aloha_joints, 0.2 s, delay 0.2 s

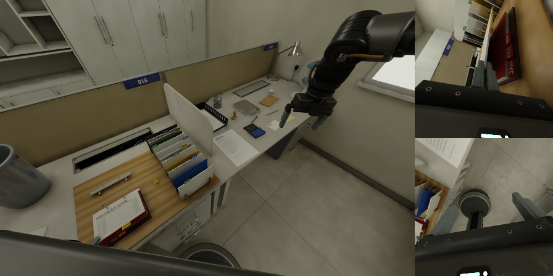R joints 125 28 -126 90 -72 31 147, 568 -285 428, 0 0 -100, 0 -100 0, 110. L joints -45 43 -34 72 68 48 -17, 159 474 66, 97 -24 -7, -11 -12 -99, 4. Torso joints 830. Base. Camera 129 10 776, 69 8 -72, 12 -99 0
[-0.791, 0.747, -0.588, 1.262, 1.179, 0.839, -0.302, 0.03, 2.186, 0.489, -2.204, 1.578, -1.255, 0.533, 2.572, 1.00, 0.830, 0.000, 0.000, 0.000]

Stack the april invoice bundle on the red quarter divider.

[-0.802, 0.762, -0.586, 1.283, 1.146, 0.821, -0.285, 0.00, 2.187, 0.489, -2.204, 1.579, -1.255, 0.533, 2.573, 1.00, 0.830, 0.000, 0.000, 0.000]
